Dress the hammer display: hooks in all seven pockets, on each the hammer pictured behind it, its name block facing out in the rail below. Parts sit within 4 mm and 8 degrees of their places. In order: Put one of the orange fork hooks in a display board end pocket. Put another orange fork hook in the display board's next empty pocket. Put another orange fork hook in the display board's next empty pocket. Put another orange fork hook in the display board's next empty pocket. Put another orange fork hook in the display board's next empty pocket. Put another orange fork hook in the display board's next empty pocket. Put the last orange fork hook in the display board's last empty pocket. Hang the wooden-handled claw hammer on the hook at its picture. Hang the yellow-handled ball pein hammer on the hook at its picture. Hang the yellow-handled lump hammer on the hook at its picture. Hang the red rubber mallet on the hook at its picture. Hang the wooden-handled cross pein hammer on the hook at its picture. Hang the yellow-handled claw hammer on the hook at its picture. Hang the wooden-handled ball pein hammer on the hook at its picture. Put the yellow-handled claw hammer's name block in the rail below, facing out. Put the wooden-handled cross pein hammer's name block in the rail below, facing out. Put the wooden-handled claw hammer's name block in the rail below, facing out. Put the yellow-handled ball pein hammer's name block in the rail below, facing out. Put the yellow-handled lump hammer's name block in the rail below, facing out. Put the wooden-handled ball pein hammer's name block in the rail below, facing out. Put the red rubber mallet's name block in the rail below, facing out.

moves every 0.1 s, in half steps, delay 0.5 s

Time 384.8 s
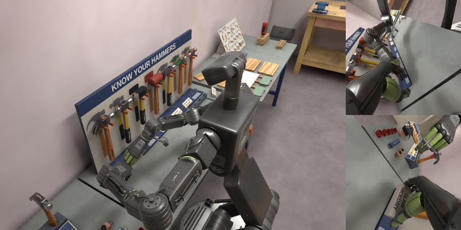C539 R441765483467592521447500415096t515487623i521597626m504597626r488591622l472592608e525740541 L435749435473594519445501416029t515475624i524431625m506431625r491460566l479461559e481681356

hold
hold
hold
hold
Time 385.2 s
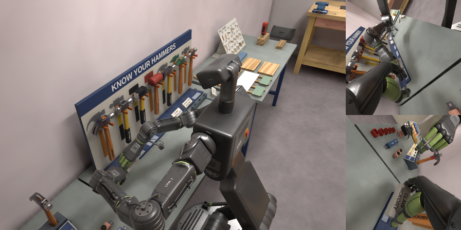C539 R438765480467592521447500415096t515487623i521597626m504597626r488591622l472592608e523740538 L432749432473594519445501416029t515475624i524431625m506431625r491460566l479461559e478681353

hold
hold
hold
R491510509e492488506
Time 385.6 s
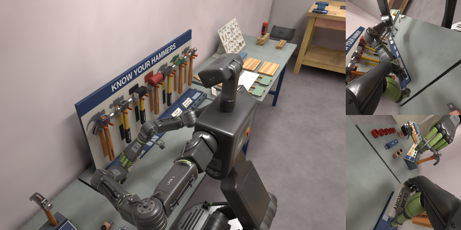C539 R438765480467592521447500415095t515487623i521597626m504597626r488591622l472592608e522740537 L432749433473594518445501416029t515475624i524431625m506431625r491460566l479461559e478681353

R476522519t501528505i499482501e486476516
R461536529e478462523
R451546537e472454524
R452554538e472458512
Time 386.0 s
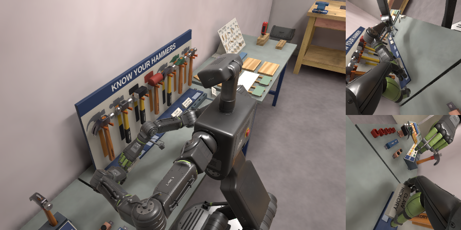C539 R439765481467592521447500415095t515487623i521597626m504597626r488591622l472592608e522740537 L432749433473594518445501416029t515475624i524431625m506431625r491460566l479461559e478681353

R459554535e475466499
R470544525e478474493
R481534515e484482490
R492520506e486488491
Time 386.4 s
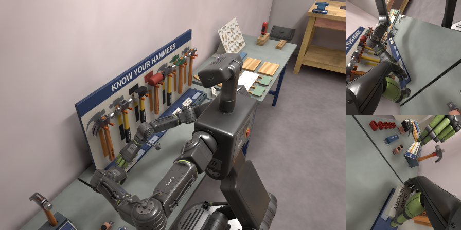C539 R430773486467592521447500415095t515487623i521597626m504597626r488591622l472592608e518733542 L432749433473594518445501416029t515475624i524431625m506431625r491460566l479461559e478681353

R497510504e490490494
R499506503
hold
R503498501
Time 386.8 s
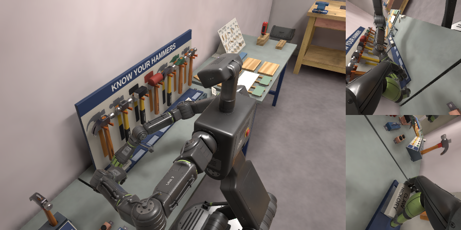C539 R423783492467592521447500415095t515487623i521597626m504597626r488591622l472592608e514727542 L432749433473594518445501416029t515475624i524431625m506431625r491460566l479461559e478681353

hold
hold
hold
hold
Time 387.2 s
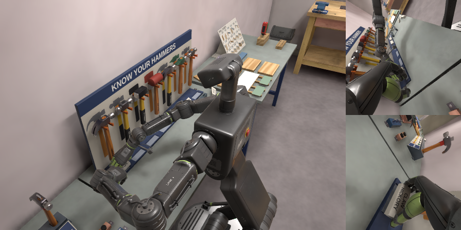C539 R422785492466592521447500415095t515487623i521597626m504597626r488591622l472592608e513726541 L432749433473594518445501416029t515475624i524431625m506431625r491460566l479461559e478681353

R506496499
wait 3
R503504494512502510500
R502510487521504518500t499528505
R504512487516504519500
R505512493509502513500
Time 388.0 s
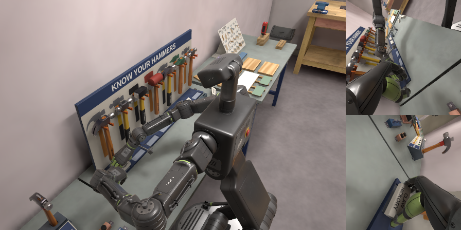C539 R422785492466592521447500415095t515487623i521597626m504597626r488591622l472592608e513726541 L432749433473594518445501416029t515475624i524431625m506431625r491460566l479461559e478681353

R504508498
R504506500
R506502499499500498500
R506502499497500495500
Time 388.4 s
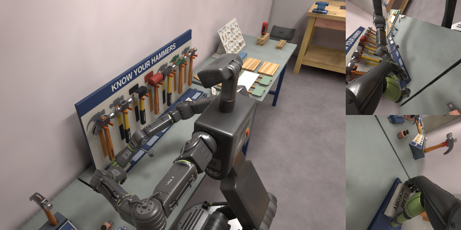C539 R422787491460586530445503416095t515487623i521597626m504597626r488591622l472592608e514728540 L432749433473594518445501416029t515475624i524431625m506431625r491460566l479461559e478681353

R502504504493500486500
R498506505488500481500
R499504503491500487500
Rt503529505
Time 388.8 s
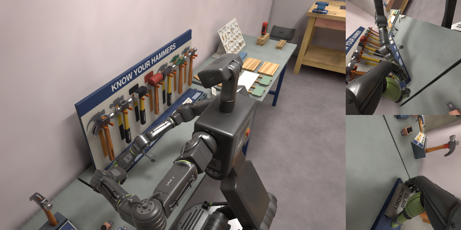C539 R422789490456584532445503417095t514487623i521597626m504597626r488591622l472592608e515730539 L432749433473594518445501416029t515475624i524431625m506431625r491460566l479461559e478681353

hold
hold
hold
hold
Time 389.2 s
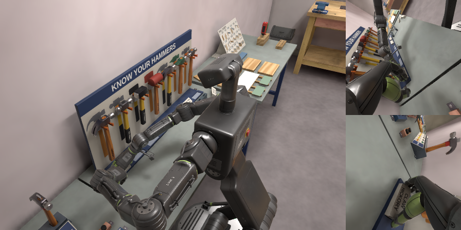C539 R422789491464590527445503417095t513487622i520597626m504597626r488591622l472592608e513727538 L432749433473594518445501416029t515475624i524431625m506431625r491460566l479461559e478681353

hold
R499490503506500508500
R495482503510500515500
R496490502510502515500
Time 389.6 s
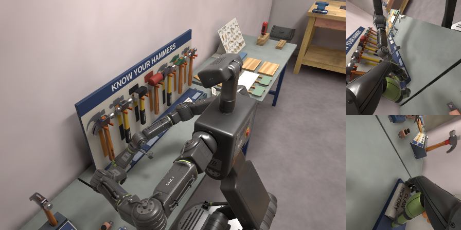C539 R422789491465590526445503417095t514487623i520597626m504597626r488591622l472592608e513727538 L432749433473594518445501416029t515475624i524431625m506431625r491460566l479461559e478681353

R504506500508502512500
R506510499
R504506500
R504500498499498498500
R505500497495498496500
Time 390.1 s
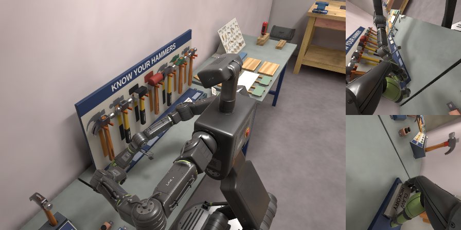C539 R420787491459585531444503417095t516487623i521597626m504597626r488591622l472592608e513728539 L432749433473594518445501416029t515475624i524431625m506431625r491460566l479461559e478681353

R501500502491500487500
R498502505488502481500
R497500504491500487500
Ri500481502m500487500
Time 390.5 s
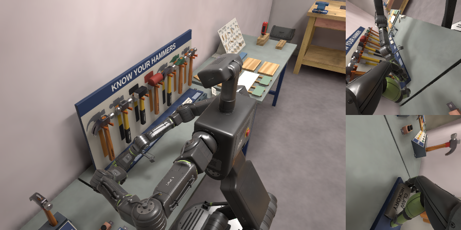C539 R421789491457584533444504417095t516487623i521597626m504597626r488591622l472592608e514729538 L432749433473594518445501416029t515475624i524431625m506431625r491460566l479461559e478681353

hold
hold
Rt500514503i500491501m500494500
R503498501t499500500i500500499m500500501
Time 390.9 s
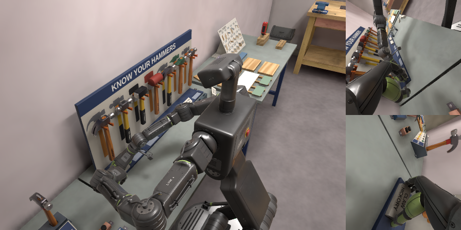C539 R421790491465590527445503417095t515487623i521597625m504597626r488591622l472592608e512727537 L432749433473594518445501416029t515475624i524431625m506431625r491460566l479461559e478681353

Rt500498499i500502500m500502500r500502500l500502500e495492498
R503496501t500495498i500504500m500504500r500505500l500504499
Rt500493495i500510497m500512497r500512500l500510495
R504492500t497492495i500512495m500514496r500517497l501513493
R508478498t500498498r500516496
R512464494t502502501m500504498l500506496
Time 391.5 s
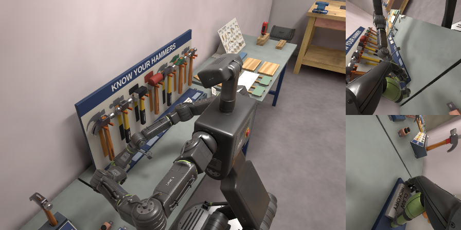C539 R421790491466590526445503417096t515485622i521598625m504598626r488591622l472593608e512726537 L432749433473594518445501416029t515475624i524431625m506431625r491460566l479461559e478681353

R514460493l499504497
R513466495
R510476497t499501501
R507484496
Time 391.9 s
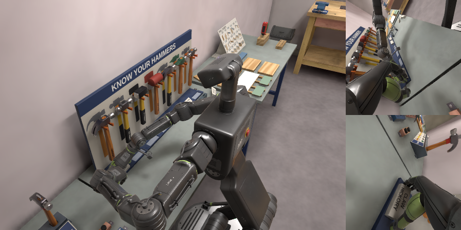C539 R421789491466590526445503417096t514478618i521609622m504611623r488607620l472605602e511725538 L432749433473594518445501416029t515475624i524431625m506431625r491460566l479461559e478681353

R505490497t499501500
R504492500l499504497
hold
hold
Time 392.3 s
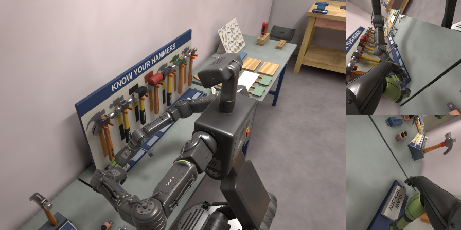C539 R423782489465590526445503417096t517481619i521612620m504613622r488613618l472607600e512723542 L432749433473594518445501416029t515475624i524431625m506431625r491460566l479461559e478681353

hold
R520500512501510502500t500502501r500497502l500499500
R542502525504522503500t500510503i500495502m500497501
R566504540504534503500t500503501i500499500m500499500
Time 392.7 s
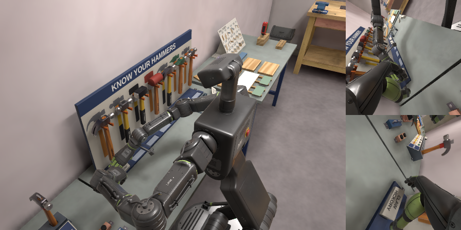C539 R424780489466590526445503417096t515482619i521612620m504613622r488613618l472608600e512723542 L432749433473594518445501416029t515475624i524431625m506431625r491460566l479461559e478681353

R582506550505544504500t500511503i500494502m500496501
R597510560505552506500t500499500i500501500m500500501
R605512567507558505500t500508502i500496502m500497501e565546534
R609512572506560503500t500493499i500502500m500500501e564540528
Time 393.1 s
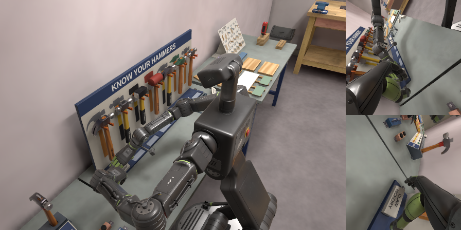C539 R428781492467589530438504421096t515485621i521611621m504612622r488611619l473606601e515725546 L432749432473594518445501416029t515475624i524431625m506431625r491460566l479461559e478681353

R608512570508560503500t500501501i500499500m500499500e559538519
R609512572507560501500t500493498i500502499m500501500l499501499e559536514
R609510572506558499500i500501500e558530513
R610508573506558499500e561524513
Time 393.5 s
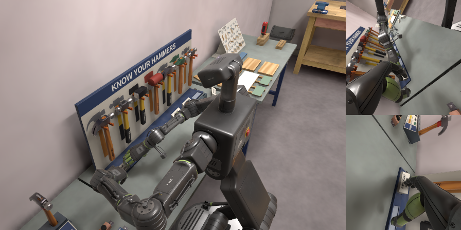C539 R448783505477587544414503449096t515491623i521608622m504610623r488610620l473605602e528735555 L432749433473594518445501416029t515475624i524431625m506431625r491460566l479461559e478681353

R608508574506556499500l500502499e561522513
R608506574505556497500e562518515
R606504574504554495500e562512515
R588502560503544496500l499504498e553506515
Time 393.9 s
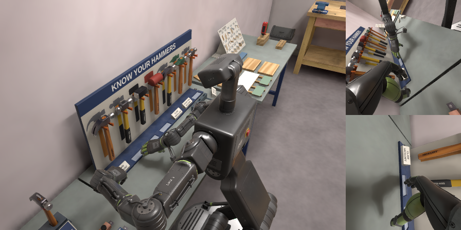C539 R472785521497585553400502491096t516486622i521609622m504609623r488610620l473603603e543742560 L432749433473594518445501416029t515475624i524431625m506431625r491460566l479461559e478681353

R567502546501534497500e542502512
R556500538502528499500l499503498e540504504
R554498539502528499500l500502499e570532475
R567498546502534499500e605556441
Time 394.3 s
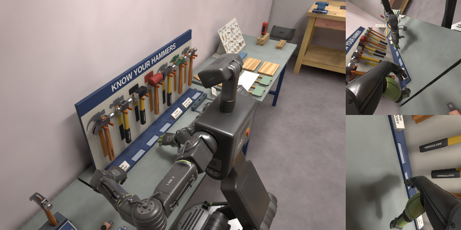C539 R495786536519583552405501532096t515485621i521609622m504610623r488610620l473605602e557746564 L432748433473594518445501416029t515475624i524431625m506431625r491460566l479461559e478681353

R582498559502540499500e615548431
R594494568502544499500e611528440
R603492577502548499500e602512449
R607492580501550502500e596504450
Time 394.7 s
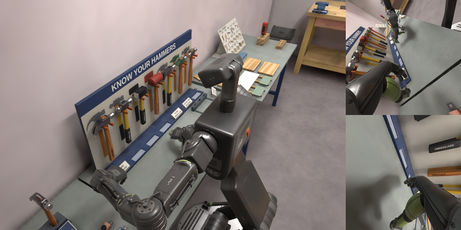C539 R508786545530583546415501553096t515485621i521609622m504610623r488610620l472607601e569749564 L432749433473594518445501416029t515475624i524431625m506431625r491460566l479461559e478681353

R608488582501550502500e587502441
R608486582499550503500e571504429
R609486581499550503500e553508416
R609484581502548504500e529512413
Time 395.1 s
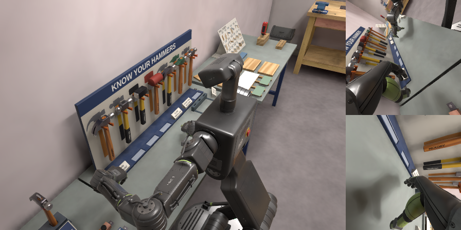C539 R528785559544583534437501578096t515485621i521609622m504610623r488610620l472608600e593756551 L433748432473594519445501416029t515475624i524431625m506431625r491460566l479461559e478681353

R609482581502548504500e511514429
R609482581501548506500e506504468
R608482582501546506500
R609480583502546508500
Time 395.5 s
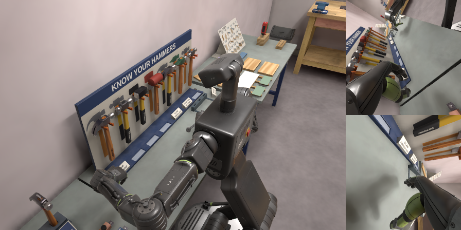C539 R552783575551585515470501595096t515485621i521609622m504610623r488610620l472608600e609756536 L433748432473594519445501416029t515475624i524431625m506431625r491460566l479461559e478681353

R609478583502546508500
R605478581505544509500
R601480578505542509500e500488543
R591488570505538509500e500488543
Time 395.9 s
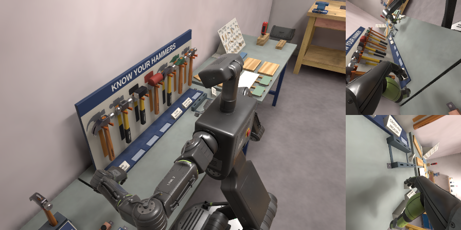C539 R576779592549587497506501600096t515485621i521609622m504610623r488610620l472608600e612757528 L433748432473594519445501416029t515475624i524431625m506431625r491460566l479461559e478681353

R573498559505532506500e496490536
R548516540505522504500e494496519
R523534522502510504500
R506538508
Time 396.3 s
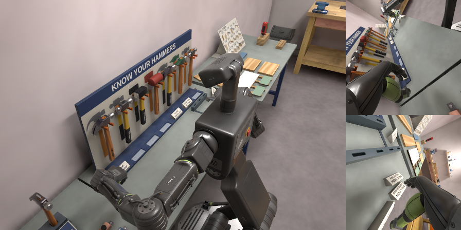C539 R599774608540590483539500592096t515485621i521609622m504610623r488610620l472608600e612755535 L433748433473594518445501416029t515475624i524431625m506431625r491460566l479461559e478681353

R498530501
R497518499502500499500
R498510501
hold
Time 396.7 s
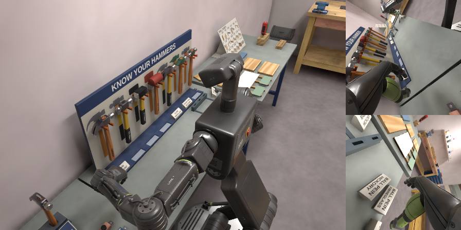C539 R611777617533592478554500584096t515485621i521609622m504610623r488610620l472608600e611754540 L433748433473594518445501416029t515475624i524431625m506431625r491460566l479461559e478681353

hold
hold
hold
hold
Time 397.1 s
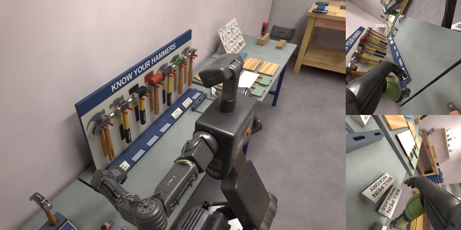C539 R611782617533592479555500584096t515485621i521609622m504610623r488610620l472608600e611755538 L433748433473594518445501416029t515475624i524431625m506431625r491460566l479461559e478681353

R497500499
hold
R498500501
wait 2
R495514503498500501500
R493528504
R494534501498500501500
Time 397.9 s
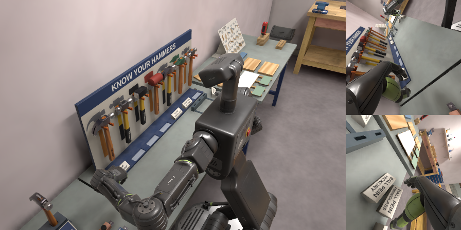C539 R610782617533592479554500584096t515485621i521609622m504610623r488610620l472608600e610755538 L433748433473594518445501416029t515475624i524431625m506431625r491460566l479461559e478681353

R496534502
R498536501
R503542496
R505530497
R503506501
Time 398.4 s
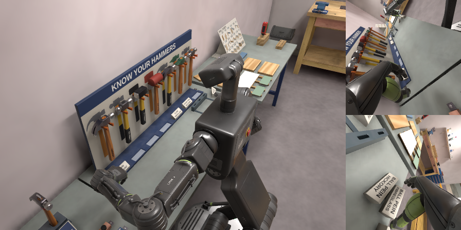C539 R609786618533592478554501584096t515485621i521609622m504610623r488610620l472608600e609756538 L433748433473594518445501416029t515475624i524431625m506431625r491460566l479461559e478681353

hold
hold
Rt500510503i500489503m500489502r500488502l500489506
Rt500511503i500488503
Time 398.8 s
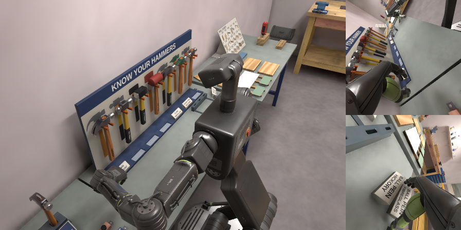C539 R609793617532592477555502584096t515484621i521609622m504610623r488610620l472608600e608757537 L433748433473594518445501416029t515475624i524431625m506431625r491460566l479461559e478681353

Ri500491502m500490501r500493501
Rt500494498i500497501m500499500r500494500l500497502
Rt500506502i500492502m500498501r500494500l500498501
Rt500519503i500487502m500495500r500496500
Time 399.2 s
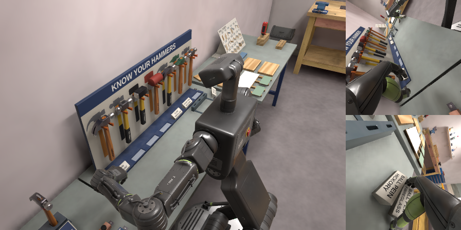C539 R609793618533592478554501584096t515485621i521609623m504609623r488610620l472607600e608757536 L433748433473594518445501416029t515475624i524431625m506431625r491460566l479461559e478681353

Rt500531504i500485502m500492501
Rt500529503r500497500
Rt500532505i499479501m500487500l500494502
Rt500529505
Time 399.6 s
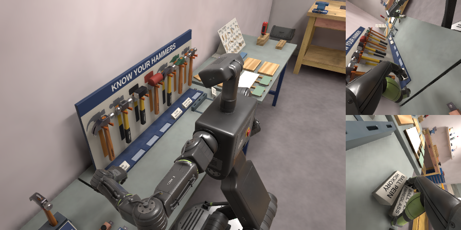C539 R609793618533592478554501584096t515487622i521600625m504600625r488598622l472597606e608757536 L433748433473594518445501416029t515475624i524431625m506431625r491460566l479461559e478681353

Ri500480501
Rt501534505m500488500
Ri500480501
R500492500
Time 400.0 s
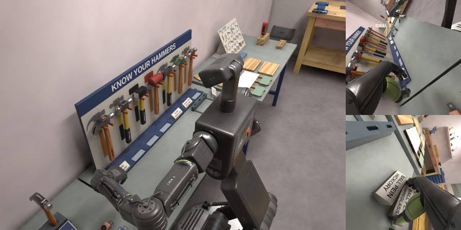C539 R609793617533592478554501584094t515491623i521599625m504599626r488598621l472595607e608757536 L433748433473594518445501416029t515475624i524431625m506431625r491460566l479461559e478681353

R500470500t500535505
R500448500r500496501
R500436500e515488517
R489438497500494500500
